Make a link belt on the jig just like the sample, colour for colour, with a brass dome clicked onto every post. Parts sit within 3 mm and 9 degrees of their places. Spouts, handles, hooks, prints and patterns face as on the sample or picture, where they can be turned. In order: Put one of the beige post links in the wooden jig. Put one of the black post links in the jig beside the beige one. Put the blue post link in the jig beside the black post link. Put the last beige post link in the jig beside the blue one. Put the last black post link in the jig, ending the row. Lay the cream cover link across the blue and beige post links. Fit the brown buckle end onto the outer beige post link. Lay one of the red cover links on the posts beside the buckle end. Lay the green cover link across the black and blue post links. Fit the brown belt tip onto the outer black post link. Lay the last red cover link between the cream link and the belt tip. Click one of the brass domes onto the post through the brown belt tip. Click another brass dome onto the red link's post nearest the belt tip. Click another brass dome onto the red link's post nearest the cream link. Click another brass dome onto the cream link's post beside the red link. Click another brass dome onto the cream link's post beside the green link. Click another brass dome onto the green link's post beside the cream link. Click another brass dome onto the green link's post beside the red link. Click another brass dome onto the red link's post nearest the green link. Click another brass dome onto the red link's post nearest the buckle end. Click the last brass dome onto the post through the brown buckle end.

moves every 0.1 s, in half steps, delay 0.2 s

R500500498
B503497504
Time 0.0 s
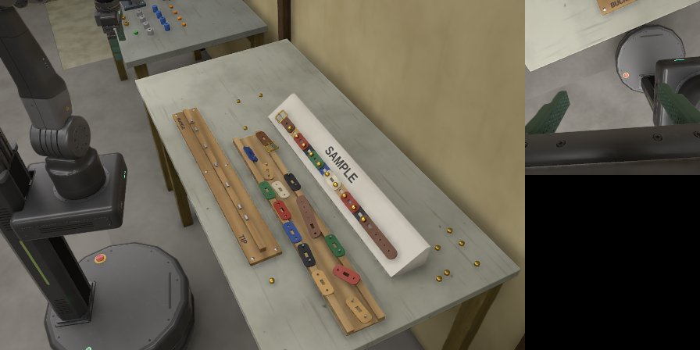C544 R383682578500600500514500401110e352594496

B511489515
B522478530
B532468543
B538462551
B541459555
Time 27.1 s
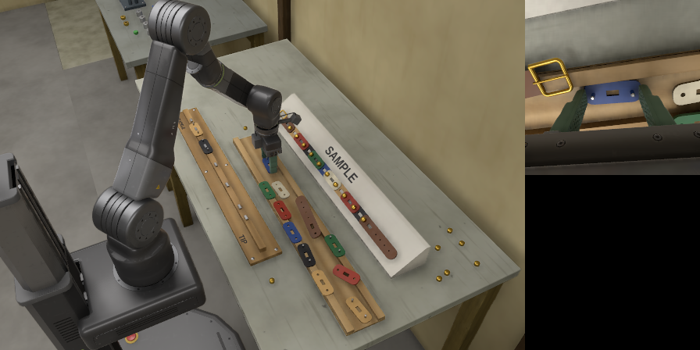C544 R492751518500600500533500406062e451617483

R499498497500500500490
R499496497500500500490
R498486499
R498474499
R496466498
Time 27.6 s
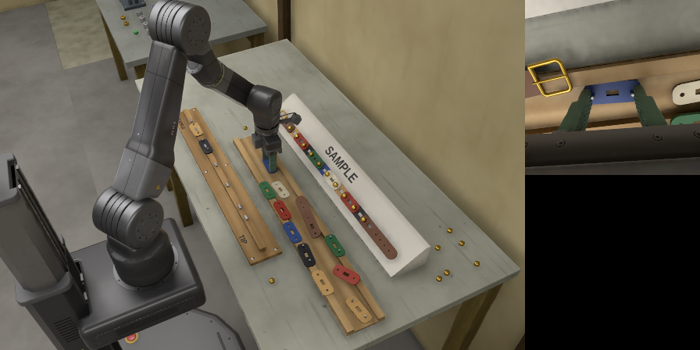C544 R493751518500600500533500406051e451617483

R489466495
R466470494500498500500
R440478494500496500500
R415482495500494500500
R399486492500494500500
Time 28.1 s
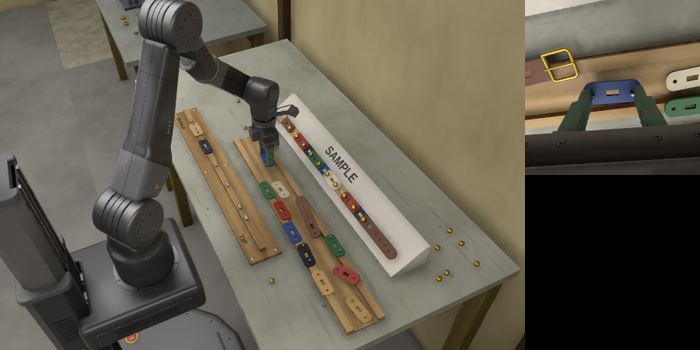C544 R489744518500600500533500406051e446613479

R393486492500494500500
R395488490501494503500
R408494491501494503500
R422502493
R450512496500498500500
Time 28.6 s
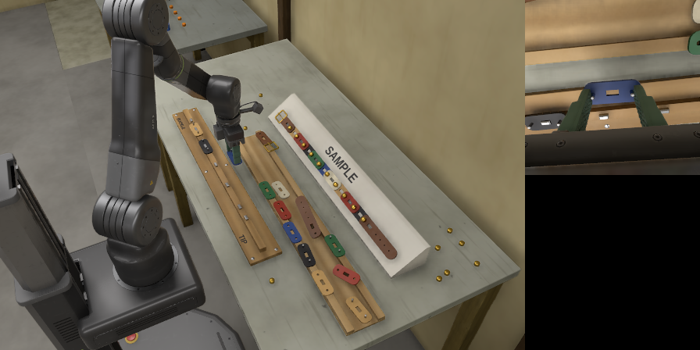C544 R464740516500600500539500408051e431606474

R477518499500498500500
R494514498
R499504497
hold
hold
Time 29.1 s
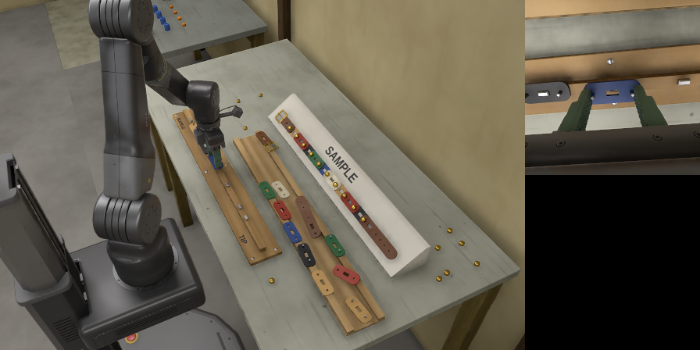C544 R452743516500600500541500409051e425606474

R499502497
R499504497
R499510497
R501514498501500498500
R500516500
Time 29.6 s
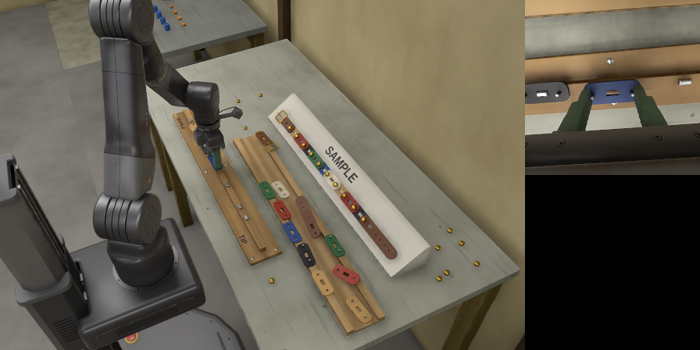C544 R452744515500600500541500409051e425606475

R500514500
R501510498
hold
hold
R501500498
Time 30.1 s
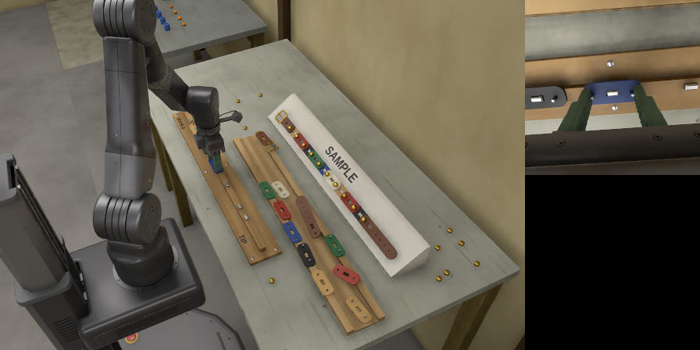C544 R452747516501600500541500409051e426607478

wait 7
R501498498500500500510
R501498498500500500507
hold
R499500497
R499498497
R499486497
R505476493
R517472475
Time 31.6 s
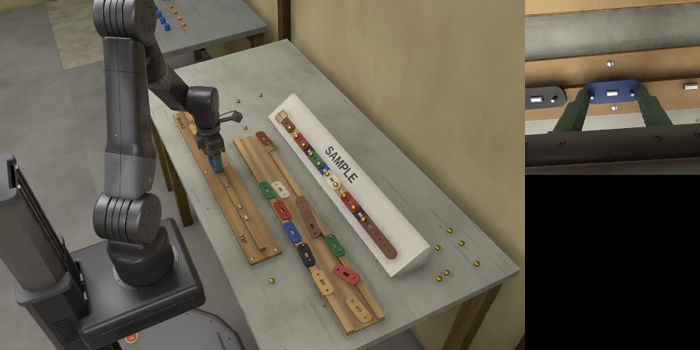C544 R452747516501600500541500409058e426607478

R533474453500498500506
R549484430
R563494414
R567500409500498500500
R567502409
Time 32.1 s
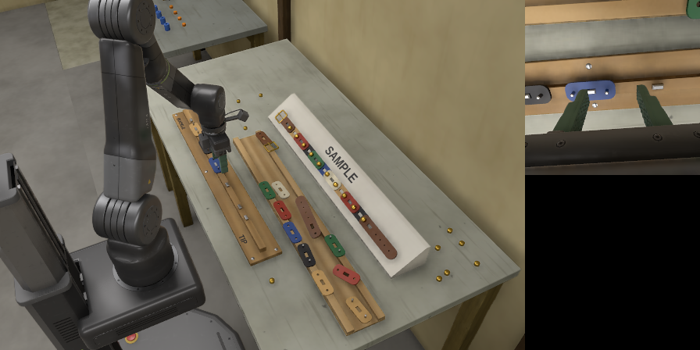C544 R458741507501600500542500409058e428603469

R568502407500498500500
R568500407498498499500
R567500409498498499500
R567502409
R568502407498498499500
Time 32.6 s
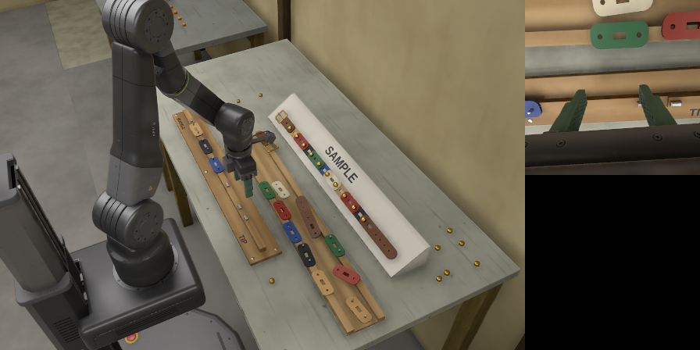C544 R476741482500600501543501410064e438602459

R568502407
R567502409499498497500
R567502409
R567500409498498499500
R569500410
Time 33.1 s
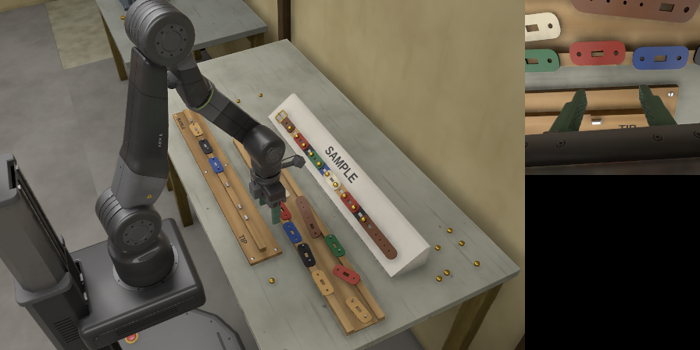C544 R494742458500600501545501411064e449602449

R569502410500496500500
R568502407
R568502407498498499500
R567502409
R566502411498498499500
